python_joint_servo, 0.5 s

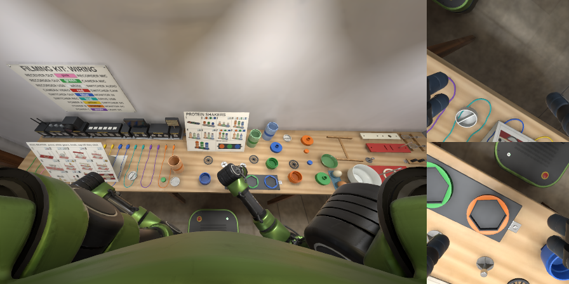R joints -38 -20 122 -41 -103 -94, 317 -122 156, 0 0 -100, -54 84 0, 96, tips 0 -57 145, 12 56 147, -12 56 147. L joints 58 -14 125 -34 -89 -126, 193 521 200, 0 0 -100, -48 88 0, 95, tips 0 57 145, 12 -56 146, -12 -56 146. Torso joints 815. Base. Camera 99 2 955, 51 0 -86, 0 -100 0
right.servo_j([-0.670, -0.343, 2.134, -0.717, -1.800, -1.641])
right.gripper.move(0.096)
right.move_thumb(0.000, -0.057, 0.145)
right.move_index(0.012, 0.056, 0.147)
right.move_middle(-0.012, 0.056, 0.147)
left.servo_j([1.021, -0.245, 2.189, -0.589, -1.554, -2.200])
left.gripper.move(0.095)
left.move_thumb(0.000, 0.057, 0.145)
left.move_index(0.012, -0.056, 0.146)
left.move_middle(-0.012, -0.056, 0.146)
torso.move(0.815)
base.move(0.000, 0.000, 0.000)

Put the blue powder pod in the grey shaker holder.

right.servo_j([-0.825, -0.270, 1.998, -0.706, -1.846, -1.485])
right.move_thumb(0.000, -0.057, 0.146)
left.gripper.move(0.096)
